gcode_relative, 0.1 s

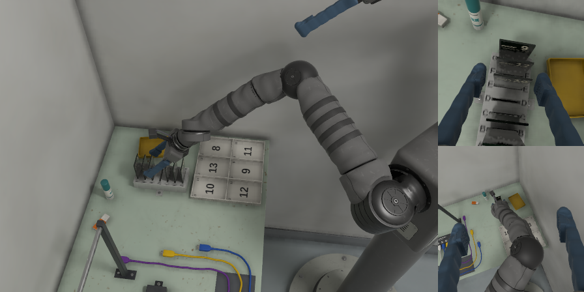R 382 217 721, 62 41 -67, 57 -82 3, 124. L 652 532 106, 42 46 -78, 73 -68 0, 70. Camera -121 816 1246, 49 -35 -80, -59 -81 0

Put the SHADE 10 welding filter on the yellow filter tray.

G4 P0
